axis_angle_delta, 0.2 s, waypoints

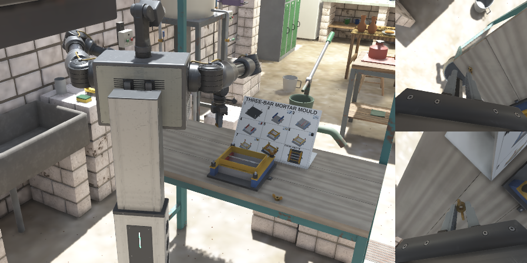R 571 -285 972, 1 0 -100, -87 -50 -1, 21. L 399 199 1074, 0 0 -100, 31 -95 0, 20. Base. Camera -1524 -359 1933, 90 8 -43, 10 -100 1

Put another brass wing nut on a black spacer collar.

right position: -4.7 -1.8 0.5; rotation: 0.01 0.06 -1.00 9.0; gripper: 0.0
left position: 0.0 0.0 0.0
base: 0.0 0.0 0.0
